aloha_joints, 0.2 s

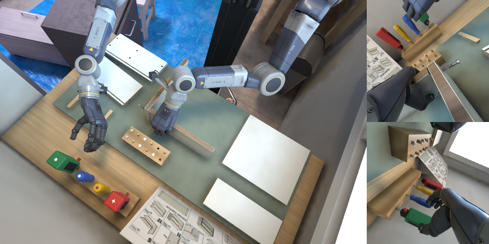R joints 56 56 -87 63 -41 18 16, 704 -279 174, 93 -18 -31, 19 98 0, 55, tips 15 12 125, 21 82 125, 4 82 125, -12 82 122, -27 84 109. L joints -12 40 -50 68 4 -72 48, 517 -94 65, -5 1 -100, -98 20 5, 9, tips 16 -31 123, 22 -56 125, 6 -56 124, -13 -56 121, -27 -55 109. Torso joints 681. Base. Camera 762 39 840, -35 -7 -93, -38 92 7
[-0.207, 0.699, -0.877, 1.181, 0.075, -1.256, 0.844, 0.10, 0.016, -0.031, 0.123, 0.022, -0.056, 0.125, 0.006, -0.056, 0.124, -0.013, -0.056, 0.121, -0.027, -0.055, 0.109, 0.985, 0.979, -1.513, 1.106, -0.710, 0.314, 0.277, 0.57, 0.015, 0.012, 0.125, 0.021, 0.082, 0.125, 0.004, 0.082, 0.125, -0.012, 0.082, 0.122, -0.027, 0.084, 0.109, 0.681, 0.000, 0.000, 0.000]

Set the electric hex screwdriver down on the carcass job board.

[-0.207, 0.696, -0.877, 1.178, 0.077, -1.253, 0.845, 0.00, 0.016, -0.071, 0.103, 0.019, -0.031, 0.111, 0.005, -0.039, 0.114, -0.012, -0.049, 0.118, -0.027, -0.054, 0.108, 0.941, 0.965, -1.465, 1.038, -0.702, 0.346, 0.242, 0.58, 0.015, 0.012, 0.125, 0.022, 0.082, 0.125, 0.004, 0.082, 0.125, -0.012, 0.082, 0.122, -0.027, 0.084, 0.109, 0.680, 0.000, 0.000, 0.000]
